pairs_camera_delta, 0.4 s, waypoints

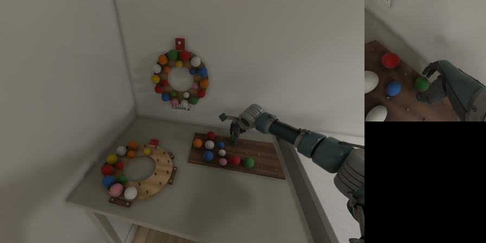R 258 77 777, 0 81 58, 14 -58 80, 53, tips 15 13 124, 24 80 126, 6 80 126, -10 40 66, -21 39 60. Base. Head -7 36. Camera 559, 0 -81 -58

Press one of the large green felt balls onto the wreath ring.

position x=+0 y=+5 z=+3 rotation rx=+0.1 ry=+0.0 rz=+0.0 grip=-12 thumb thumb_x=+0 thumb_y=+5 thumb_z=+0 index index_x=+0 index_y=-7 index_z=+0 middle middle_x=+1 middle_y=-7 middle_z=+0 little little_x=+0 little_y=+0 little_z=+0 | base forward=+0 left=+0 turn_left=+0.0
